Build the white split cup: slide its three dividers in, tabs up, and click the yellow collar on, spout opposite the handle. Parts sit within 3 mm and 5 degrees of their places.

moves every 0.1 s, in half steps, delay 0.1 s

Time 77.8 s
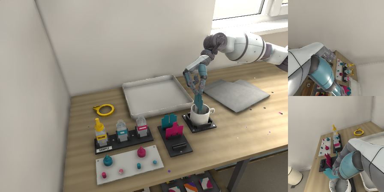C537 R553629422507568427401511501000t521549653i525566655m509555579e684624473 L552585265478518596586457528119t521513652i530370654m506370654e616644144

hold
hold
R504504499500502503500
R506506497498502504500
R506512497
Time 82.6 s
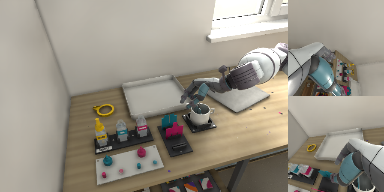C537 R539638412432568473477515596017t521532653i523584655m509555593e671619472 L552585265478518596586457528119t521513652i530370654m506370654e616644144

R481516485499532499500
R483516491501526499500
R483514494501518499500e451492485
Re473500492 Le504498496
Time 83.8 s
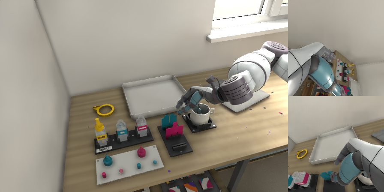C537 R532644410428569489500516599013t521534653i523581655m509555593e651614467 L552585265478518596586457528119t521513652i530370654m506370654e616644144

R469532496t500503500i500495500
R473528495t500503500i501495500
R480520496t500503500i501495500
R487512498t500503500i501495500
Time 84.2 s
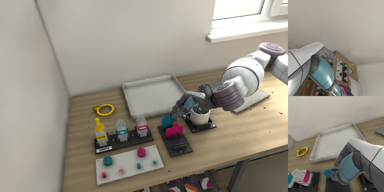C537 R526650409428569490501516599007t521538653i524575655m509555593e647615466 L552585265478518596586457528119t521513652i530370654m506370654e616644144

Rt500503500i500495500
Rt500504500i500495500
R500500500i501495500
Rt500504500i501495500
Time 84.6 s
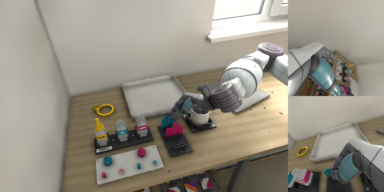C537 R525651409428569490501516599000t522542653i524570655m509555593e645615465 L552585265478518596586457528119t521513652i530370654m506370654e616644144

Rt500504500
Rt500504500i500497500
Rt500504500
Rt500501500i500497499
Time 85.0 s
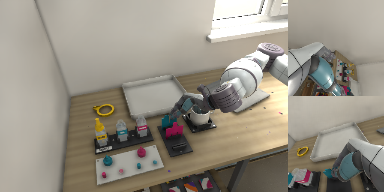C537 R525651409428569490501516599000t522545653i525566655m509555593e645615465 L552585265478518596586457528119t521513652i530370654m506370654e616644144

Rt500506498i501492497m500500497
Rt501511496i502487495m500499496
Rt501513495i502487495
R500488500i502487495m500500496
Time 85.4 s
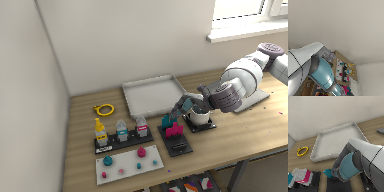C537 R525651409428569490501516599000t522547653i525564655m509554590e645615465 L552585265478518596586457528119t521513652i530370654m506370654e616644144

R500468500m500500496
R500448500501498499500m500500496e503486500
R501440501501496499500m500500496e507488502
R504442504500488500500
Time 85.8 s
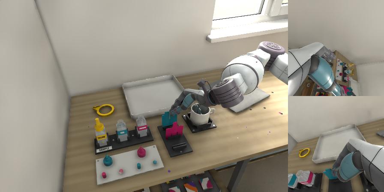C537 R525646409428569489500515599000t521547652i525564655m509554586e645613465 L552585265478518596586457528119t521513652i530370654m506370654e616644144

R510452508500478500500m500500496
R512460510500468500500
R516462512501462501500m500501497
R518464514501460501500
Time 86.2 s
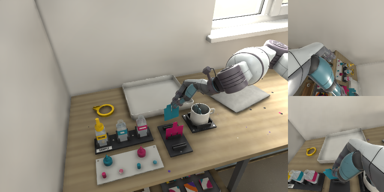C537 R527635410432569478484515598000t521547652i525564655m509554581e652612467 L552585265478518596586457528119t521513652i530370654m506370654e616644144

R519464515500458503500
R519468515499458501500
R522470515499458501500
R523474514500460500500
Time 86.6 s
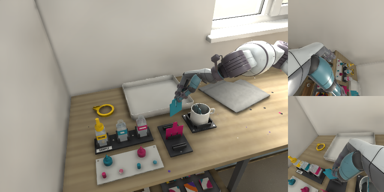C537 R531628411440569460457514589000t521547652i525564655m509555580e667616471 L552585265478518596586457528119t521513652i530370654m506370654e616644143

R523478517501460501500
R525480518500460503500
R529484520499460501500
R533488521499460501500
